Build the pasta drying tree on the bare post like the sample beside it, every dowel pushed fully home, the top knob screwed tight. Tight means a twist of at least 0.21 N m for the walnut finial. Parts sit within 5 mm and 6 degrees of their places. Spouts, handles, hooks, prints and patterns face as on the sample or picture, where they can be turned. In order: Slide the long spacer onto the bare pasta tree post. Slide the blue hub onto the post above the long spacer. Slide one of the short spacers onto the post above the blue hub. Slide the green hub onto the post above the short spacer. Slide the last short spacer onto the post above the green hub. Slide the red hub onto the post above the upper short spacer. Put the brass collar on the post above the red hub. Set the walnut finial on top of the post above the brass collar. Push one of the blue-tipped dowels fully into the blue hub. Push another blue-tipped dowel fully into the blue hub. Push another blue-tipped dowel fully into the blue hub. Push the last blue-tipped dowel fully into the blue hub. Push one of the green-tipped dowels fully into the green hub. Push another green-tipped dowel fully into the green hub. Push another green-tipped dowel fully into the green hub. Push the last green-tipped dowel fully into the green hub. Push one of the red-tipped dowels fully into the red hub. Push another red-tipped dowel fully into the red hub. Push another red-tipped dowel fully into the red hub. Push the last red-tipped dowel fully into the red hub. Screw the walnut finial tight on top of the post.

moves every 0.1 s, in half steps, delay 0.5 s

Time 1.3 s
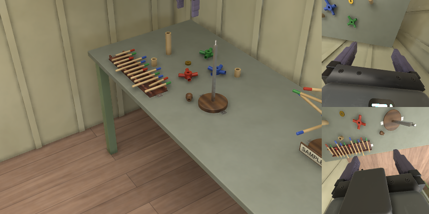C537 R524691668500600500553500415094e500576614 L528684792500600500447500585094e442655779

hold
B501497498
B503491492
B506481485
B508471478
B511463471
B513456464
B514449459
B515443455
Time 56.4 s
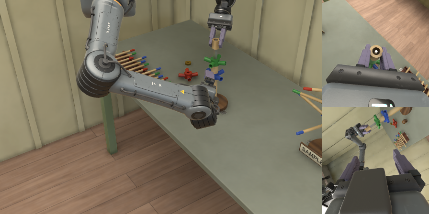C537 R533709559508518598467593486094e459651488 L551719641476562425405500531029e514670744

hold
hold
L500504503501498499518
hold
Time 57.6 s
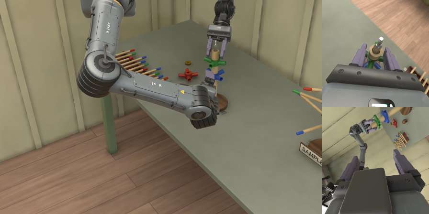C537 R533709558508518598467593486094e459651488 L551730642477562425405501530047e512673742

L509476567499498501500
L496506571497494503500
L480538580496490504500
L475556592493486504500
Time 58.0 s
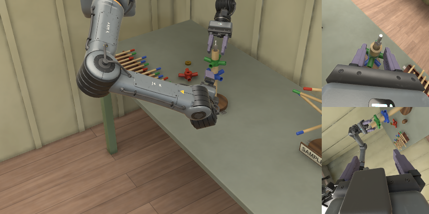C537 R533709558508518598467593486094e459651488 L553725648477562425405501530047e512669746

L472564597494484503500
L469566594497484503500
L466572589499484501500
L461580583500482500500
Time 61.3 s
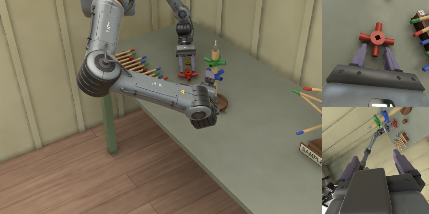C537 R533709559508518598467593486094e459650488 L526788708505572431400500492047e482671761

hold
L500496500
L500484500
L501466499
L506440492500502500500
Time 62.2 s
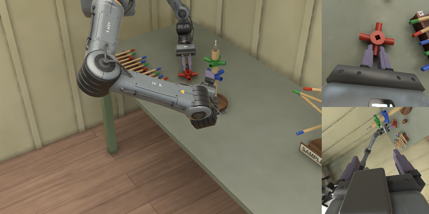C537 R533709558508518598467593486094e459650488 L526784707505572431400500492017e481669763

L525400445493512501500
L525400445494510503500
L526402441496508501500
L529404438497508500500
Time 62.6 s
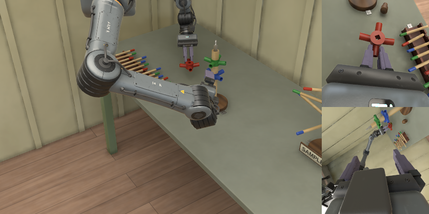C537 R533709559508518598467593486094e459650488 L529767702502571429400500497017e480658769

L528406437
L531408434499502499500
L531410431501500496500
L532414427504496496500
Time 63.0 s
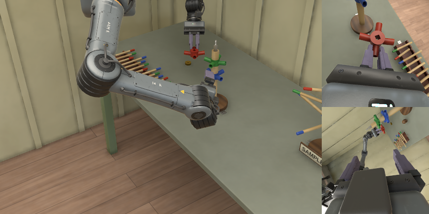C537 R533709559508518598467593486094e459650488 L535744690496568427400499505017e483653770

L532418427504494496500
L532426430503494497500
L528438437504492499500
L521464452504490501500
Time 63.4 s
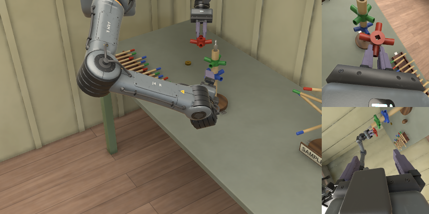C537 R533709559508518598467593486094e459650488 L541724675494568427400500508017e489652769

L515490466501490504500
L509510475500492503500
L506520480
L504514490500498500500
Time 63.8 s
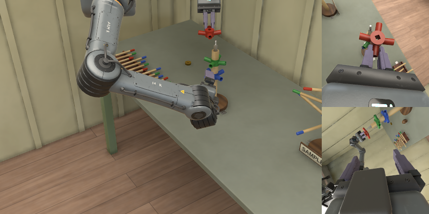C537 R533709559508518598467593486094e459650488 L548706659499571429400502503017e500653763

L500504497
hold
hold
L501510501
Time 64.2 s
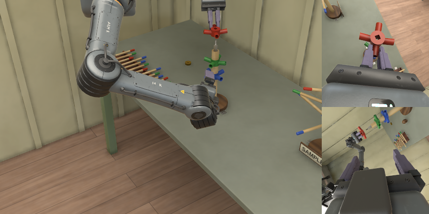C537 R533709558508518598467593486094e459650488 L551706652503572430400500497017e505656759

L501520501
L500526500
L499528501
L499526501
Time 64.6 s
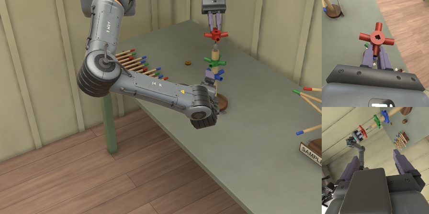C537 R533709559508518598467593486094e459650488 L551706651503572430400500496017e505656759

L500526500
L500528500
L500528500
L500524500
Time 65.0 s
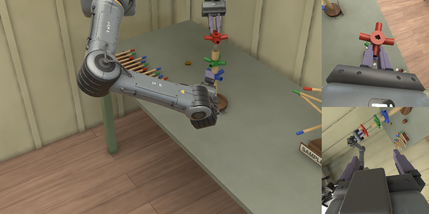C537 R533709558508518598467593486094e459650488 L551711651503572430400500496017e504658759

L501520501
L500512500
L500504500
L500502500501500501500
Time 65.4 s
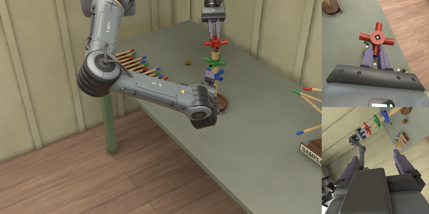C537 R533709558508518598467593486094e459650488 L551717652503572430400500496017e503661758

hold
hold
L499502501501500499537
L499500501
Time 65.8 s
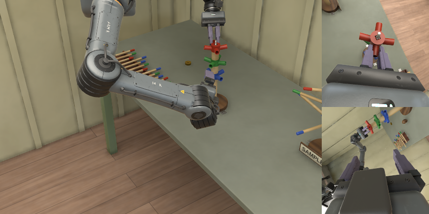C537 R533709559508518598467593486094e459650488 L551720652503572430400500496017e503662757

hold
L501498501
L501496501
L500494503
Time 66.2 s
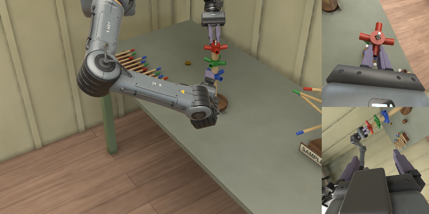C537 R533709559508518598467593486094e459650488 L551720652503572430400500496017e503662757

L498486507
L498474516
L500460528500498500500
L495456541499496501500
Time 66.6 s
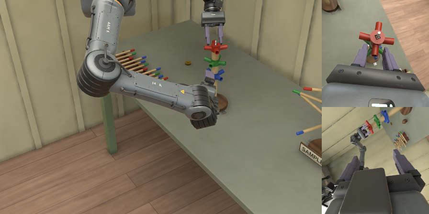C537 R533709558508518598467593486094e459650488 L551720652503572431400500496054e503662758

L486478558499494501500
L478506572499490501500
L470526584497486500500
L467536596497484500500
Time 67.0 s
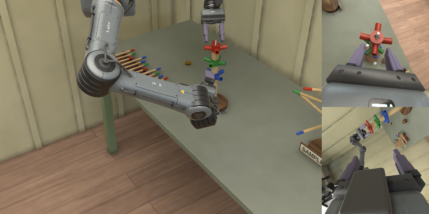C537 R533709558508518598467593486094e459650488 L551716654503572431400501496054e501658760

L465544598499484501500
L465550598497486503500
L465556593499486504500
L465562590501486504500
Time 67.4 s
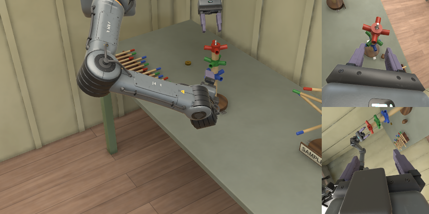C537 R533709558508518598467593486094e459650488 L548713668507571430401500490054e487650770

L465566587501486504500
L466570586500486506500
L466574583500484506500
L469578580503480503500
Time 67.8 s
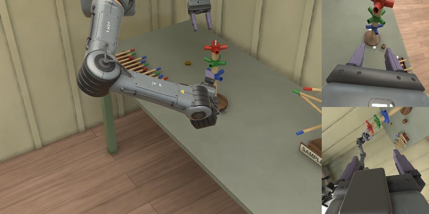C537 R533709558508518598467593486094e459650488 L540723690514570430402498478054e472639776

L472582577506476503500
L473584573507474502500
L476588570507470499500
L479592568509468497500
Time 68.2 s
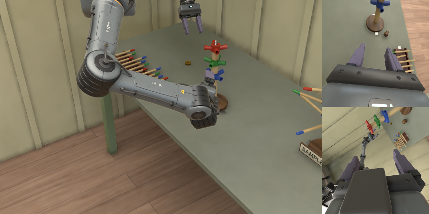C537 R533709559508518598467593486094e459650488 L532738709519571432406494468054e467635777

L486590555510470496500
L494582540509476497500e507554487
L501562516506484500500
L510538499
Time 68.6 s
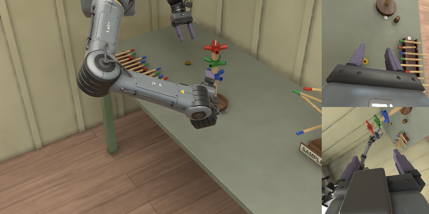C537 R533709559508518598467593486094e459650488 L526757726530574440413494450054e466640776

L507518496
L503504497
hold
hold
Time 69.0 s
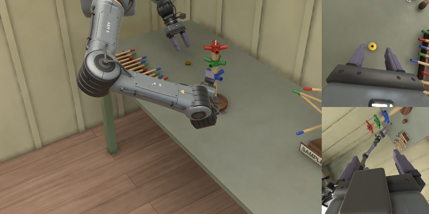C537 R533709558508518598467593486094e459651488 L523777737543576452425499433054e467651773

L503508494
L507516490
L512522486
L516524485
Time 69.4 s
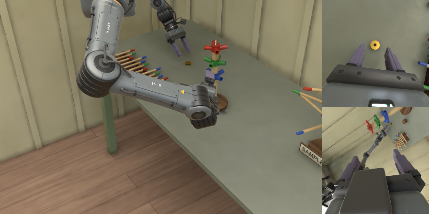C537 R533709559508518598467593486094e459651488 L524779737543577452426500433054e467653773

L514526483
L514524483
L513522487
L510518490
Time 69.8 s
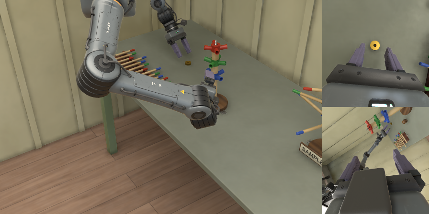C537 R533709558508518598467593486094e459651488 L525781735543577452426500433054e468656771

L506510494
hold
hold
hold
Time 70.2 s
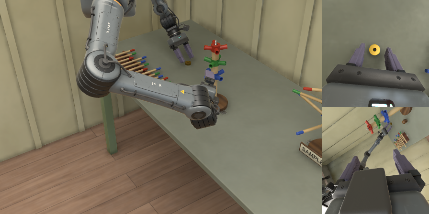C537 R533709558508518598467593486094e459651488 L529787731543577452426499433054e470662769

hold
L499500501
hold
hold
hold
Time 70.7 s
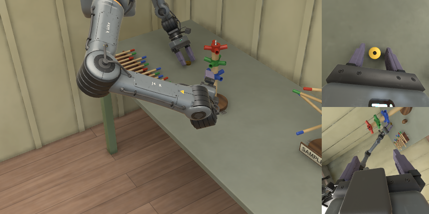C537 R533709558508518598467593486094e459651488 L529789731543577452426500433054e471664768

L500500500500500500460
L500500500500500500460
L500500500500500500460
L500500500500500500460
L500500500500500500464
hold
L500490500
L500474500
L503452494499502499500
